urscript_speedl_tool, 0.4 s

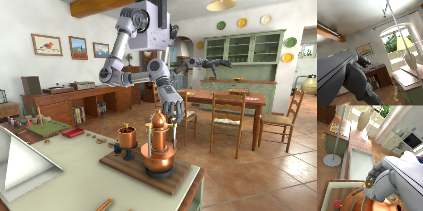R 61 207 588, 1 100 2, 47 1 -88, 19, tips 15 30 124, 22 64 125, 5 64 125, -11 40 59, -27 38 53. L 458 41 1126, 42 71 -57, -71 65 28, 96, tips 15 12 123, 26 -105 124, 5 -106 125, -16 -106 122, -40 -102 103. Base. Camera 467, 0 25 97, 100 1 0

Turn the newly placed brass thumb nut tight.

speedl(in_tool([0.000, 0.001, 0.000, -0.02, -0.01, 1.83]), a=5) # right
rq_move(201) # right
set_thumb([-0.004, -0.042, 0.014]) # right
set_index([0.002, 0.021, 0.005]) # right
set_middle([0.000, 0.022, 0.007]) # right
set_ring([0.000, -0.003, 0.006]) # right
set_little([-0.001, -0.003, 0.002]) # right
speedl(in_tool([0.000, 0.000, 0.000, 0.00, 0.00, 0.00]), a=5) # left
rq_move(0) # left
set_thumb([0.000, 0.000, 0.000]) # left
set_index([0.000, 0.000, 0.000]) # left
set_middle([0.000, 0.000, 0.000]) # left
set_ring([0.000, 0.000, 0.000]) # left
set_little([0.000, 0.000, 0.000]) # left
set_base([0.000, 0.000, 0.000])
